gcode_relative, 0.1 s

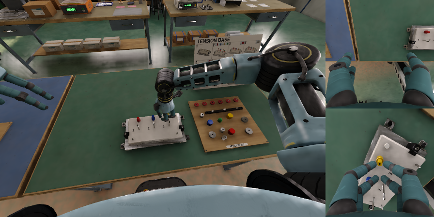R 431 -58 74, 0 0 -100, -89 -46 0, 13, tips 18 -14 131, 19 15 131, -19 10 130, -19 -10 130. L 378 362 311, 0 0 -100, 0 -100 0, 112, tips 19 66 131, 19 -66 131, -19 -66 131, -19 66 131. Base. Camera 125 -8 571, 57 -8 -81, -13 -99 0

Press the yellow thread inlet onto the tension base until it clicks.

T1 G91 G1 X0.0 Y0.0 Z0.0 A0.0 B0.0 C0.0 S22.5
T1 M100 (middle) 0.0 1.0 0.4
T1 M100 (ring) 0.0 -1.0 0.4
